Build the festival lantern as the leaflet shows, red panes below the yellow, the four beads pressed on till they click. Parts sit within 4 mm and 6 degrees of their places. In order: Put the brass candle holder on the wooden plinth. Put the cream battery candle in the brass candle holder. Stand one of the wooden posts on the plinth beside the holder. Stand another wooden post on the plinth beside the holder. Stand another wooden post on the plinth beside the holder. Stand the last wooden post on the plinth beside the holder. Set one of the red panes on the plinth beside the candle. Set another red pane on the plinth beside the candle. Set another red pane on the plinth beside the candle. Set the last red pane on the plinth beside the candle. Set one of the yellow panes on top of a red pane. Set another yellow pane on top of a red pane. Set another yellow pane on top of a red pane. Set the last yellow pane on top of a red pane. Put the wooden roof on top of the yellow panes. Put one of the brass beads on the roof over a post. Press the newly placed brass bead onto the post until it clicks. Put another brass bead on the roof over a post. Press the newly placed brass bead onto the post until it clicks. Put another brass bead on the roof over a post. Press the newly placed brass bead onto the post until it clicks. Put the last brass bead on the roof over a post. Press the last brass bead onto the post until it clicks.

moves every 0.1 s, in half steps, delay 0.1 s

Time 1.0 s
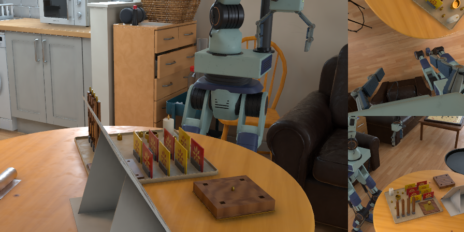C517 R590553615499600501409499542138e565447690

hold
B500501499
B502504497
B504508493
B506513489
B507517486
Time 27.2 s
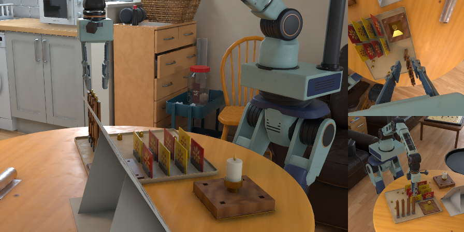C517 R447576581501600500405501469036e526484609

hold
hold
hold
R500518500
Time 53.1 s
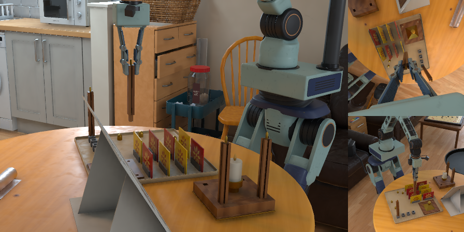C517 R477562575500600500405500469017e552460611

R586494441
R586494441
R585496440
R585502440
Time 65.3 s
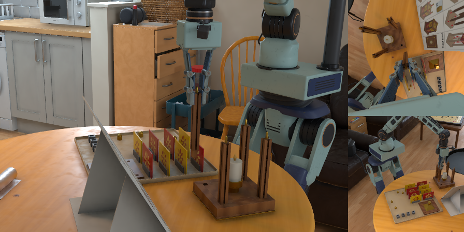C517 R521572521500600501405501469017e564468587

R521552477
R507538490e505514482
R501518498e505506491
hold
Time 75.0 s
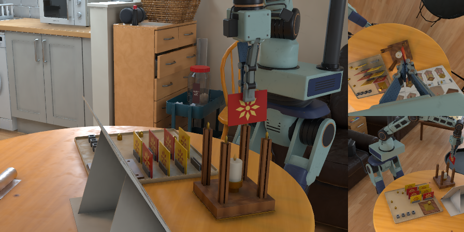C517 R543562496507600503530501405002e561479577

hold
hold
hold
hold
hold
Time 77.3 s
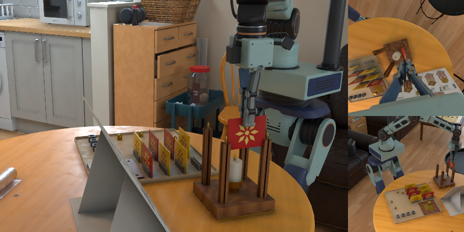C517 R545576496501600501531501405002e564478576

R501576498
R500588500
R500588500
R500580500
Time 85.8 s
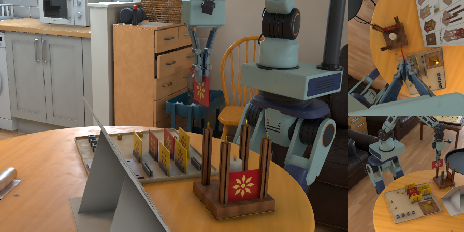C517 R525556529501600496405500469002e571457600

R593482451496500498500e535494493
R593494451
R588506455
R575524459499498497500
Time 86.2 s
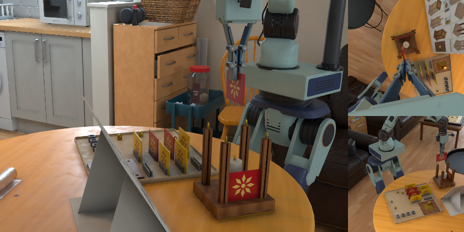C517 R545554519501600495405500469002e578456598

R557538468
R531542484496500498500
R513534493
R503518499
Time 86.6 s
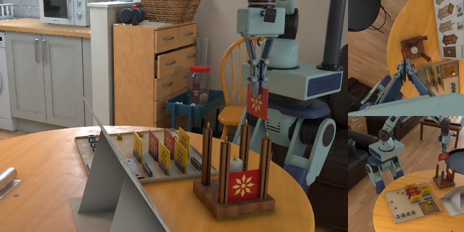C517 R553562514502600494405500469002e579458594

hold
hold
R499500502
hold
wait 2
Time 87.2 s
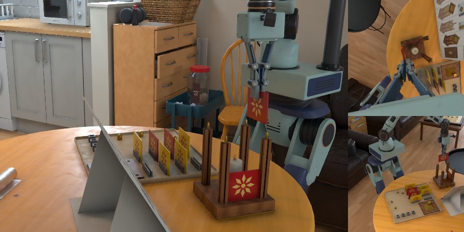C517 R553563514502600494405500469002e579458594

R500508500
R498518499
R499524502
R499524502
R500522500
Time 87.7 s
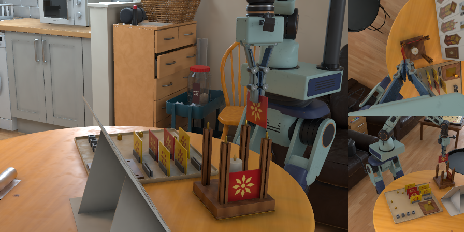C517 R553567515502600494405500469002e578459593

R500522500
R500522500
R500520500
R500512500
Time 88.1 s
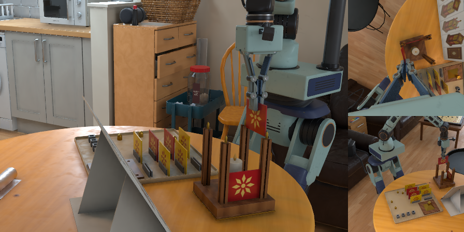C517 R553572515502600494405500469002e578460591

hold
hold
R502506496505500503500
R501514494510500503500
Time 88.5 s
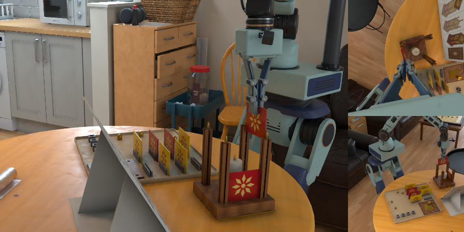C517 R553573515502600494405500469002e578461590

R502524492510500503500
R501532494507500504500
R502552496504500502500
R501576498
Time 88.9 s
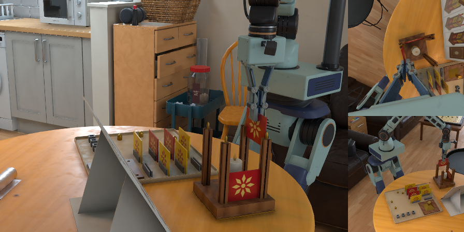C517 R553579513500600501405500469002e578466584

R500588500
R500588500
R500580500
R500572500
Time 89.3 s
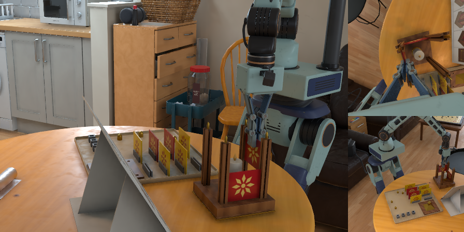C517 R553597513500600501405501469002e575474576

R500554500
R500534500
R500514500
hold
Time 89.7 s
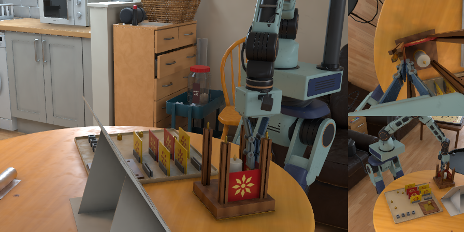C517 R553608513500600501405500469002e574478573

hold
R500500500500500500512
hold
hold
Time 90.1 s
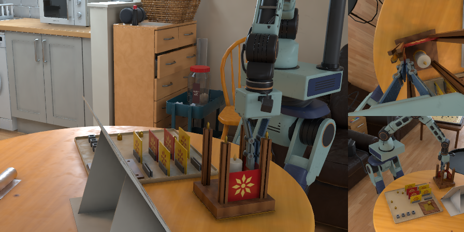C517 R553608513500600501405500469012e574478573

hold
hold
hold
hold
R500478500
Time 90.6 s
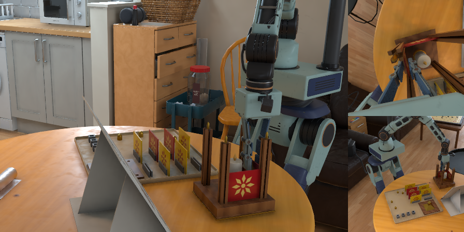C517 R553608513500600501405500469018e574478573

R500452500
R500424500
R500408500e518458536
R500402500e519460537
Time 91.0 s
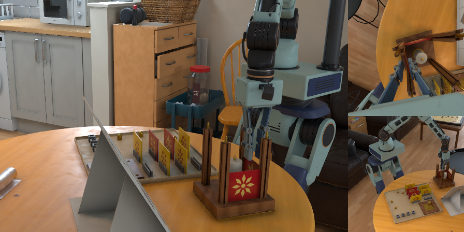C517 R553596513500600500405500469018e576470579

R502406501
R498428504
R494452508
R482464522
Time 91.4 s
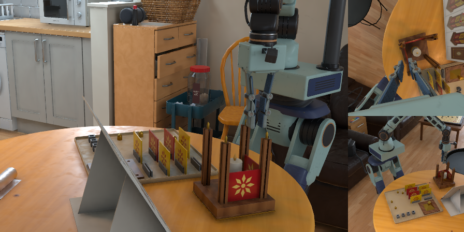C517 R553578514500600500405500469018e578464586

R468468540500500500504
R455480562
R443496576
R440506582
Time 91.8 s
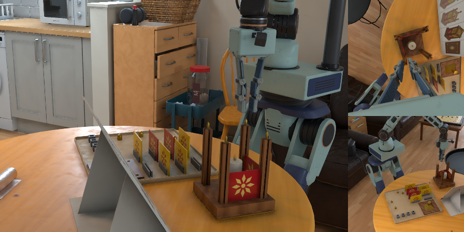C517 R545572524500600500405500469018e576459595

R437514584
R439520584
R441522580
R441526580
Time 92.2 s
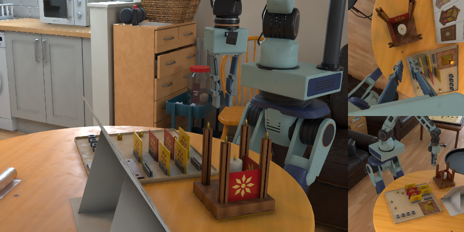C517 R532576542500600500405500469022e572456602

R440530582
R441534580
R443536576
R443540576e470508505
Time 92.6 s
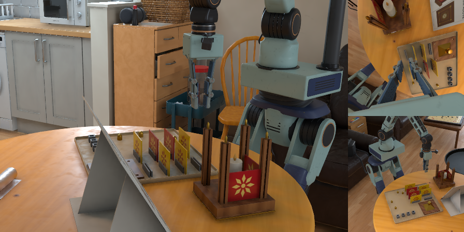C517 R520583559501600500405501469022e565456607

R444542575
R447548574502500501500
R449554568
R457560559
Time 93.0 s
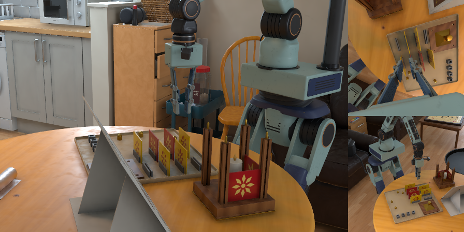C517 R508592575501600500405501469022e556459607

R468560544
R483550525
R493536510
R499518502
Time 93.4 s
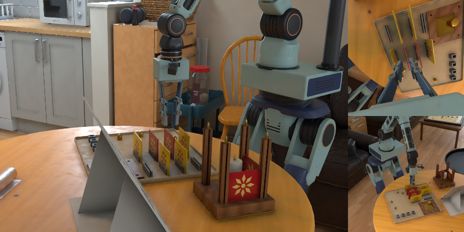C517 R502604583501600500405501469022e548464606

R500506500
hold
hold
R500516500
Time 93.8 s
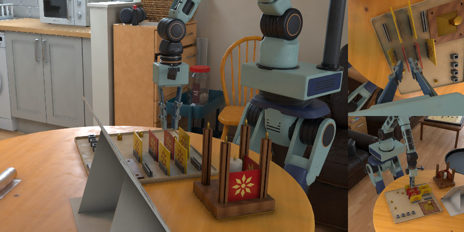C517 R502606583501600500405501469022e548465606

R500534500
R501542498
R499536497
R500522500
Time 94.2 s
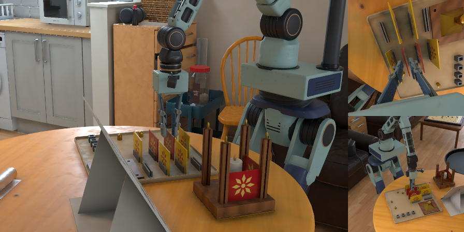C517 R502613583501600501405501469022e543469603

hold
hold
R500500500500500500478
hold
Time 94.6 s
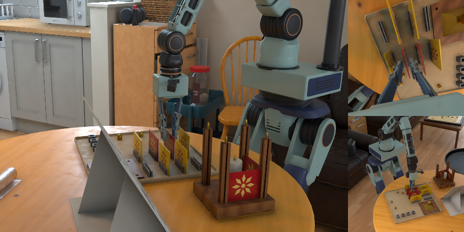C517 R502614583501600500405501469022e543470603

hold
hold
hold
hold
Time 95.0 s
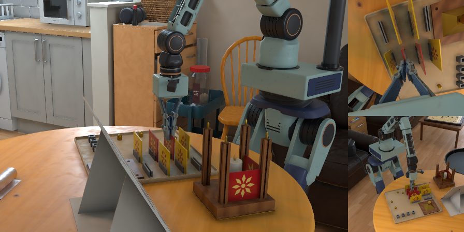C517 R502614583501600500405501469002e543470603

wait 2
R500478500
R500454500
R502432501
R502424501
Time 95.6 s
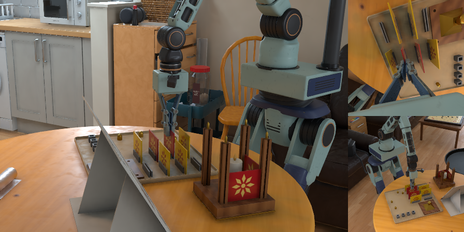C517 R502608583500600500405501469002e548465606

R501428498
R502440492
R508436475
R516424456498500499500
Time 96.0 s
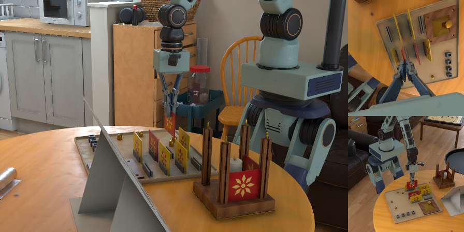C517 R502593582500600500405501469002e556458611

R520422443
R523430433498500499500e537486494
R525438425e531494489
R527442420496500498500e524496488
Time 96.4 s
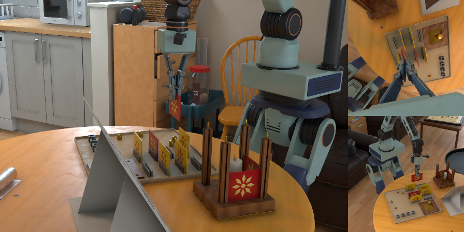C517 R507577569500600499405500469002e564454611

R528448418e516500486
R528452415
R530456414498500499500
R531460413496500498500
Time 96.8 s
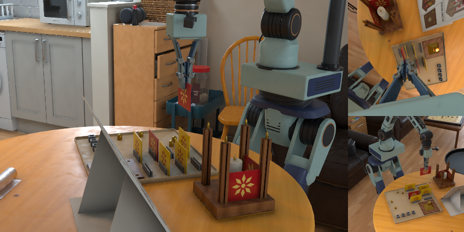C517 R513565551501600498405500469002e567455607

R532462411
R530468410
R532472406496500498500
R533478405
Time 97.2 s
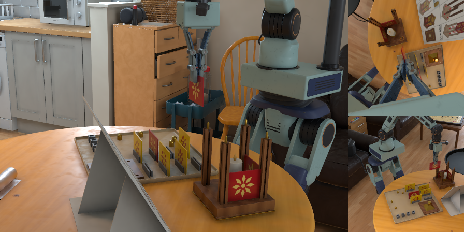C517 R520558532502600497405501469002e567459599

R533488405
R531500408497500501500
R527518426496500500500
R518530446
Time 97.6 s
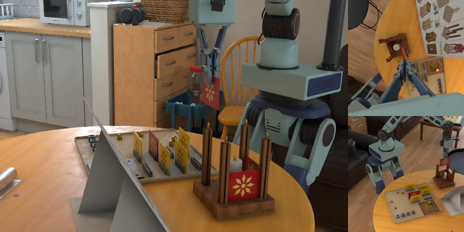C517 R526556511502600496405501469002e567466588

R510534471
R504532488
R501520498
R499506502
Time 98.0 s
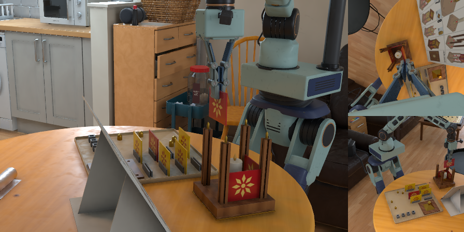C517 R528563506502600495405500469002e566469584

hold
hold
hold
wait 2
R500510500
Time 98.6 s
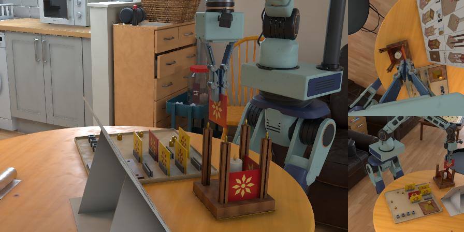C517 R528563506502600494405500469002e566469584

R498518499
R498522499
R500522500
R501522503
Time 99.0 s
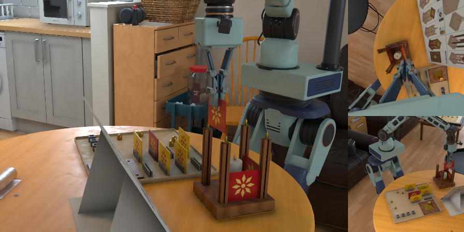C517 R528567506502600495405501469002e566470583

R500522500
R500522500
R500520500
R500512500
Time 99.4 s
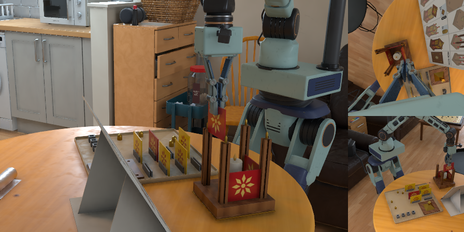C517 R528572506502600494405501469002e565471583

hold
hold
R501506498504500502500
R503514495507500504500
R502524492510500503500
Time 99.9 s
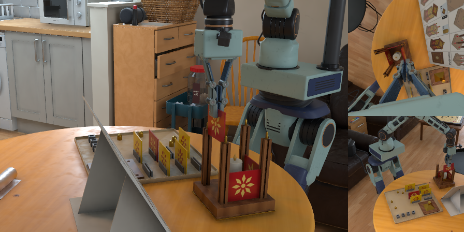C517 R528573506502600496405500469002e565473581

R501532494508500502500
R500554496504500502500e504526475
R501576498
R500586500
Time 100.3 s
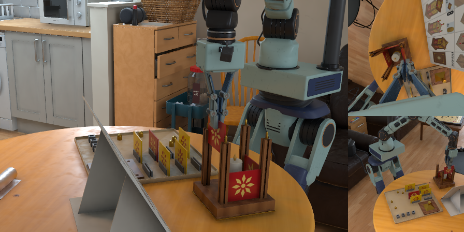C517 R529583505500600501405500469002e565479575

R499588502
R500582500
R500572500
R500552500
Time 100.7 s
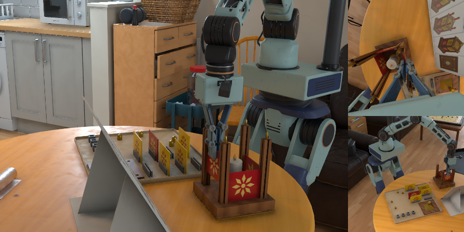C517 R529601505500600501405500469002e563487570

R500534500
R500514500
R500504500
hold
